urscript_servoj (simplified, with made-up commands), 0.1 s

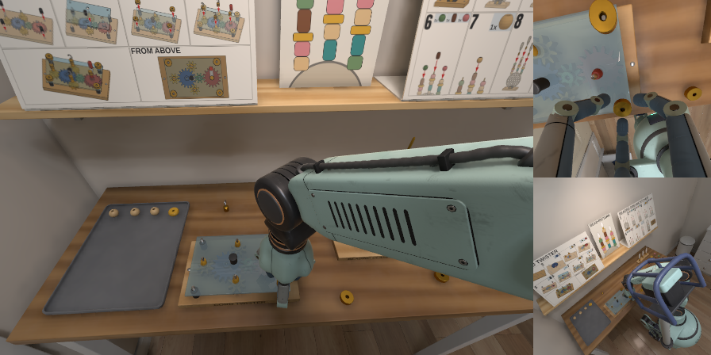R joints -32 -10 123 -9 55 166, 305 162 59, 0 0 -100, -64 -77 0, 39, tips 0 -28 147, 24 13 146, -23 14 146. Torso joints 28. Base. Head -3 42. Camera 105 206 518, 74 -4 -67, -5 -100 0
servoj([-0.5569, -0.1658, 2.1437, -0.1598, 0.9597, 2.9011])
rq_move(186)
set_thumb([0.000, -0.028, 0.147])
set_index([0.024, 0.013, 0.146])
set_middle([-0.023, 0.014, 0.146])
set_torso([0.028])
set_base([0.000, 0.000, 0.0000])
set_head([-0.0510, 0.7329])

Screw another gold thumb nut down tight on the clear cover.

servoj([-0.5602, -0.1769, 2.1306, -0.1581, 0.9841, 2.9001])
set_index([0.024, 0.014, 0.146])
set_middle([-0.024, 0.014, 0.146])
